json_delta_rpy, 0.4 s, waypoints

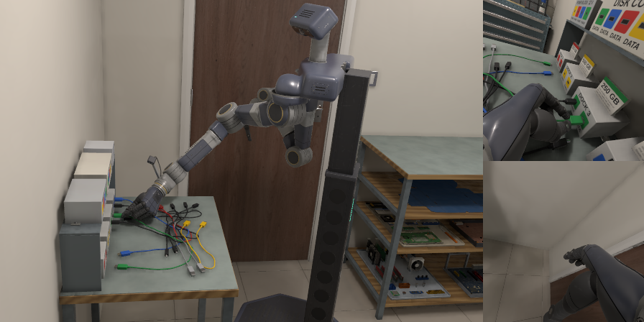R 389 -280 134, 0 0 -100, 100 0 0, 96, tips 15 -12 123, 21 106 124, 4 106 125, -13 107 122, -28 104 102. L 549 440 36, 71 46 -54, 54 -84 -1, 0, tips 14 -39 124, 17 -54 126, 6 -44 65, -10 -42 58, -22 -41 53. Base. Camera -224 1760 834, 26 -90 -36, -95 -30 8

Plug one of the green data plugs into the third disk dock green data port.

{"right": {"position": {"x": 1.1, "y": 0.4, "z": -0.3}, "rotation": {"roll": -0.1, "pitch": 0.1, "yaw": 0.0}}, "left": {"position": {"x": 13.9, "y": -0.4, "z": -1.6}, "rotation": {"roll": -0.1, "pitch": -0.2, "yaw": -0.5}, "thumb": {"thumb_x": 4.0, "thumb_y": -18.0, "thumb_z": -7.0}, "index": {"index_x": 3.0, "index_y": 20.0, "index_z": -9.0}, "middle": {"middle_x": 0.0, "middle_y": -0.7, "middle_z": -1.1}, "ring": {"ring_x": 0.0, "ring_y": -1.0, "ring_z": -2.0}, "little": {"little_x": 0.0, "little_y": 0.0, "little_z": -1.0}}, "base": {"forward": -0.1, "left": 0.0, "turn_left": 0.0}}
